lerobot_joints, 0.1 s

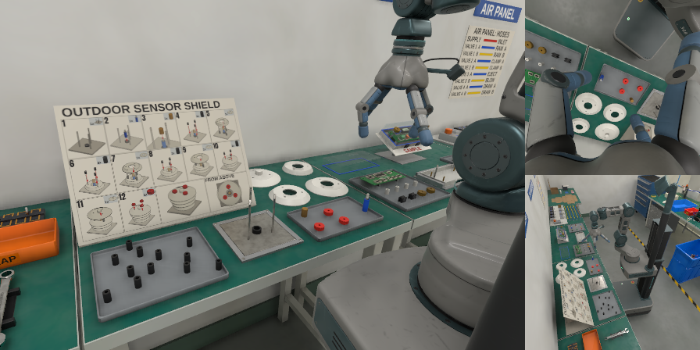R joints 54 -57 -18 121 -1 78 -74, 394 -120 241, 0 0 -100, 20 98 0, 101, tips 0 -59 158, 124 0 138, 0 61 158, -124 0 138. Torso joints 539. Base. Camera -136 396 411, 85 -34 -40, -35 -94 5
{"j1.pos": 54.1, "j2.pos": -57.1, "j3.pos": -18.4, "j4.pos": 121.1, "j5.pos": -1.1, "j6.pos": 77.6, "j7.pos": -74.1, "grip.pos": 63, "thumb_x.pos": 0.0, "thumb_y.pos": -58.5, "thumb_z.pos": 157.7, "index_x.pos": 124.1, "index_y.pos": 0.0, "index_z.pos": 138.1, "middle_x.pos": 0.0, "middle_y.pos": 61.2, "middle_z.pos": 157.8, "ring_x.pos": -124.1, "ring_y.pos": 0.0, "ring_z.pos": 138.1, "t1.pos": 538.8, "forward.pos": 0.0, "left.pos": 0.0, "turn_left.pos": 0.0}

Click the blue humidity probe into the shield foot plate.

{"j1.pos": 53.6, "j2.pos": -56.0, "j3.pos": -15.8, "j4.pos": 123.3, "j5.pos": 0.2, "j6.pos": 72.4, "j7.pos": -72.0, "grip.pos": 50, "thumb_x.pos": 0.0, "thumb_y.pos": -46.5, "thumb_z.pos": 157.7, "index_x.pos": 123.4, "index_y.pos": 0.0, "index_z.pos": 139.1, "middle_x.pos": 0.0, "middle_y.pos": 50.2, "middle_z.pos": 157.8, "ring_x.pos": -123.4, "ring_y.pos": 0.0, "ring_z.pos": 139.1, "t1.pos": 538.7, "forward.pos": 0.0, "left.pos": 0.0, "turn_left.pos": 0.0}
